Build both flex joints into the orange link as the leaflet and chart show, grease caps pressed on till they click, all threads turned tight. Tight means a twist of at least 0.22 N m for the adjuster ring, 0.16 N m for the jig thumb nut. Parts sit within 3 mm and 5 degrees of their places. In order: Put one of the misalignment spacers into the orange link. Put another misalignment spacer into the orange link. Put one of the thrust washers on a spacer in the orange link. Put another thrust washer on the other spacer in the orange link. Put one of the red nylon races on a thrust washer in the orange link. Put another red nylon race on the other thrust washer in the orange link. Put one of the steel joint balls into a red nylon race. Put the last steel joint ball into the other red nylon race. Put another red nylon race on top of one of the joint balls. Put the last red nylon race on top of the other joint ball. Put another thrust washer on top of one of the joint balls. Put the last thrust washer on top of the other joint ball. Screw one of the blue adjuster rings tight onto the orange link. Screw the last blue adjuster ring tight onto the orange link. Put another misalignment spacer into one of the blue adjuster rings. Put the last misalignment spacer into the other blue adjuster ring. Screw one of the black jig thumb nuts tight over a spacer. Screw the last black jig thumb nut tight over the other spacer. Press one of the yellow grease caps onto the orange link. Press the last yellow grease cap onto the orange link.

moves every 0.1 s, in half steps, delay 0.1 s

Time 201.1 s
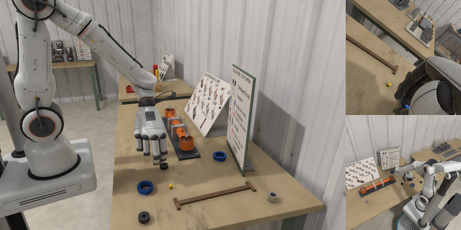C522 R482615425499600500521500402013t522548676i534582678m509582678r486557593l470555585e402482421

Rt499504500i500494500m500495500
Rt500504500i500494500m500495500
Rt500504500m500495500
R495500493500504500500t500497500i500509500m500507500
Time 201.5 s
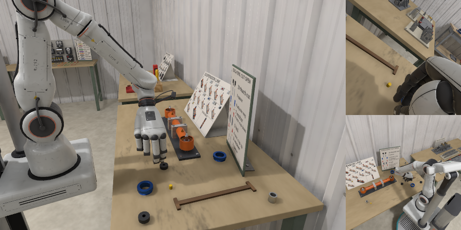C522 R482615425499600500521500402002t521553676i534575679m509576678r486557593l470555585e402482421

R485504480500516500500t500490500i500515501m500514500
R470508462500534500500t500485500i500518500m500517500
R452514440500554500500t500483500i499515499m500517500
R445516432499560498500t500483500i500516499m500517500
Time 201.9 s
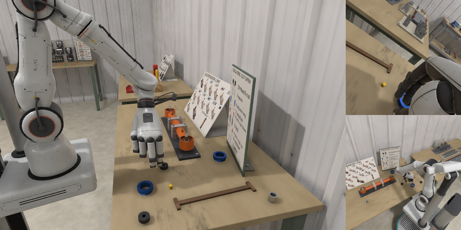C522 R478616421499600500508500400023t521545676i534588679m509588678r486557593l470555585e403482421

R454512442500550500500t500483500i500518500m500518500
R469506460498534501500t500483500i500519500m500517500
R485504482498516501500t500488500m500512500
Rm500506500
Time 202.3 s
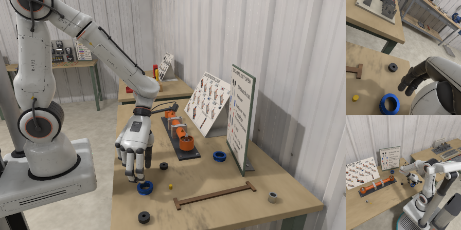C522 R469619409501600501471501404067t521523677i534611678m509611678r486557593l470555585e404482419

hold
hold
R505506496t500506500i500496500m500496500
R510516492i500495500m500495500
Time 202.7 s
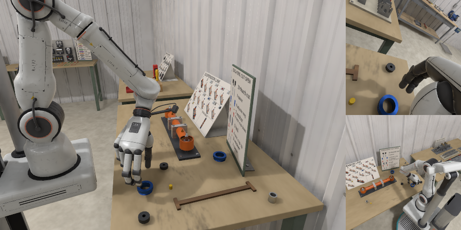C522 R469619408500600500469500405079t521517677i533617678m509617678r486557593l470555585e405482419

R511526490i500495500m500495500
R510534492i500499500m500499500
R505538496t501509499i500496500m500496499r500500498l500500497
R501538497t500501500i500499500m500499500r500500501l501500500
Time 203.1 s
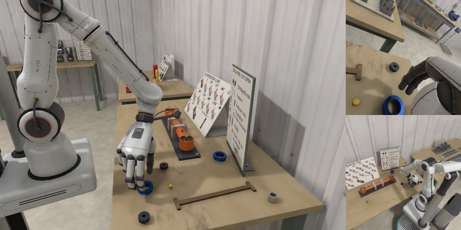C522 R471625407500600500469500405069t521522677i533612678m509612678r486557593l470555585e411483420

R499528498t500506500i500496500m500495500r500500498l501500498
R500514500t499496500i501500500m500500501r500500501l500500501
R498506501t500497500i500501500l500500501
Ri500501500m500502500
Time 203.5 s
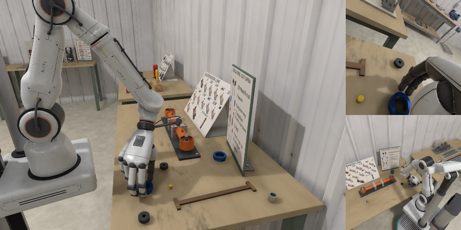C522 R471631407500600500469500405060t521527676i534609678m509608678r486557592l470555583e416485422

R499498498
hold
hold
hold
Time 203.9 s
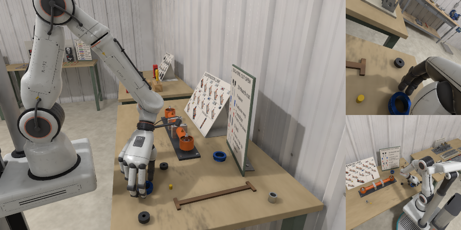C522 R471631406500600500469500405065t521523676i534610678m509610678r486557593l470555585e416485422

Rt500505500i500495500m500495500
hold
Rt500505500i500495500m500495500
Rt500504500i500495500m500495500
Ri500495500m500495500
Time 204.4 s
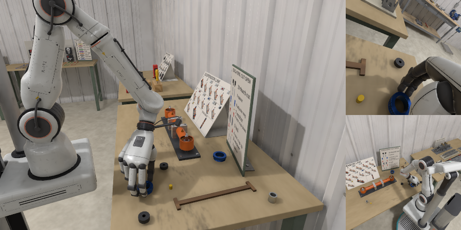C522 R471631406500600500469500405054t522529676i534603678m509604678r486557593l470555585e416485422

Rt500499500i500495500m500499500
Rt500502500i500499500m500499500
Rt500509499i500498500m500496499r500500498l500500498
Rt501515498i499496499m500494498r500500496l501500496
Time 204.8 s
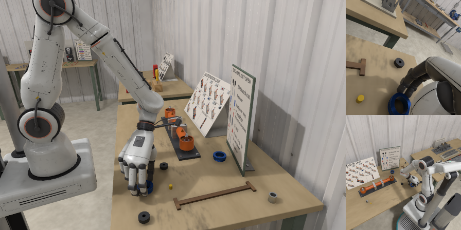C522 R471631406500600500469500405052t521529677i534601678m509602678r486557593l470555584e416485422

Rt501515497i499494498m500493497r500500496l501501496
Rt501516497i499492498m500491497r500500496l501501496
Rm500491498r500500496l501501496
Rr500501496
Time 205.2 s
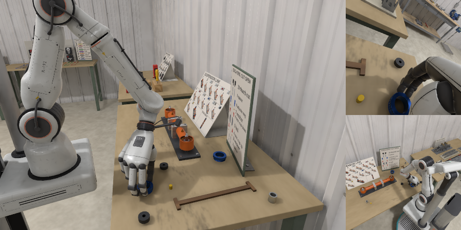C522 R471631406500600500469500405049t522531676i534600678m509602678r486557587l470556579e416485422

Rr500501496l500501497
Rr499501496l500501497
R500490500
R500470500r499501497l500501497
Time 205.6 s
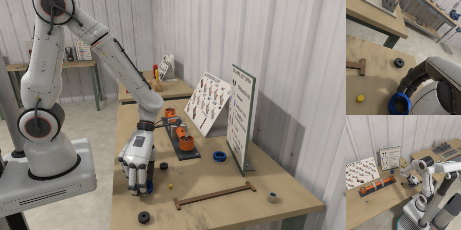C522 R471631406500600500469500405049t522531676i534600678m509602678r486558583l470558575e416485422

R505454507500494500500
R512446517500484500500
R523450535500470500500r500502498l500501499
R535462553500452500500
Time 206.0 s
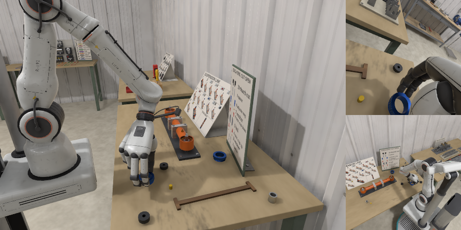C522 R474620411500600500481500402049t522531676i534600678m509602678r486559580l469559573e406482420

R544474565500440500500
R548476570500436500500
R545476569502438499500
R546474571502436499500
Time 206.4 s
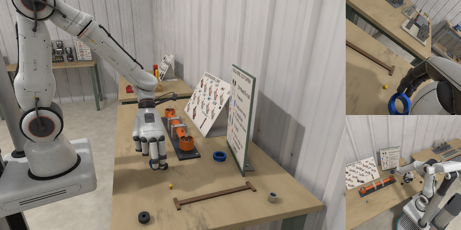C522 R483615424500600499522499402049t522531676i534600678m509602678r486560579l469560572e403482421

R548476570502436499500
R548476572502434499500
R548474570504436499500
R548474570504436499500
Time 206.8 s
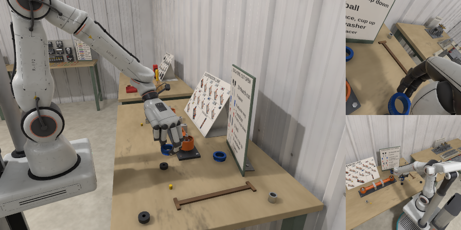C522 R494609442499600499570500429049t522531676i534600678m509602678r486560579l469560572e399481420

R547476568504436499500
R548474570504434499500
R548476570504436499500
R547482568504438499500
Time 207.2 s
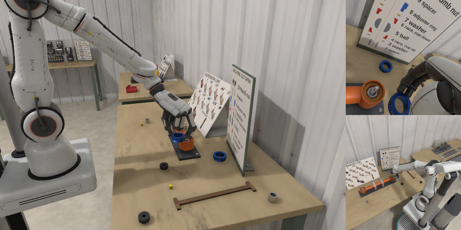C522 R505604457499600499596501471049t522531676i534600678m509602678r486560579l469560572e399481420

R541490558504446499500
R531498542503458497500
R519502523505476496500
R507502508
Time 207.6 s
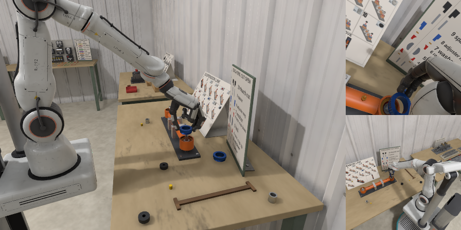C522 R512603467500600498600500503049t522531676i534600678m509602678r486560579l469560572e403482421

R500498500504498499500
hold
hold
hold
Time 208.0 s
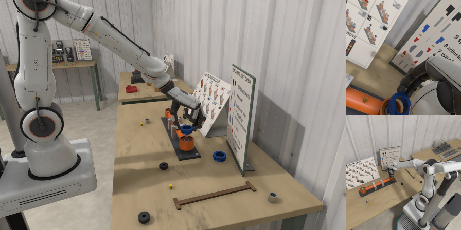C522 R512603468500600500600500504049t522531676i534600678m509602678r486560579l469560572e403482421

R499504496
R499508496
R499516496
R499524498
